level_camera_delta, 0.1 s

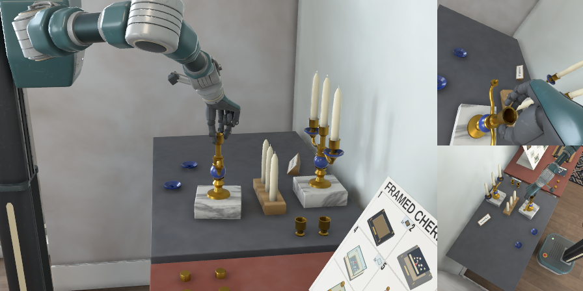R -2 449 1304, 0 100 -2, 48 2 88, 33, tips 14 22 124, 24 71 125, 5 70 125, -10 42 59, -22 41 54. Base. Camera 671, 0 34 94, 100 1 0

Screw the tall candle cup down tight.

R502499501501475501501t500500500i500500500m501501500r500500502l501500502
